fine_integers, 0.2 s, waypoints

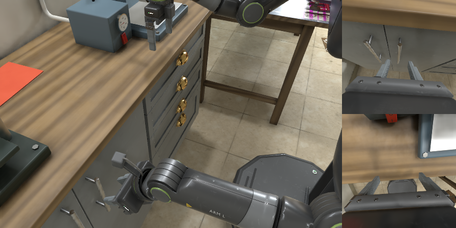R 599 4 901, 0 0 -100, 0 -100 0, 110. L 499 472 744, 71 1 -71, 0 -100 0, 50. Camera 226 715 1344, 31 -64 -71, -91 -42 -2
59859,402,90134,31397,-15,-36,11000,49923,47154,74427,-28961,-13,-12041,4960

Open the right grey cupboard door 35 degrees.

59864,407,90129,31407,-14,-20,11000,50050,47146,74202,-28969,-17,-12029,4960
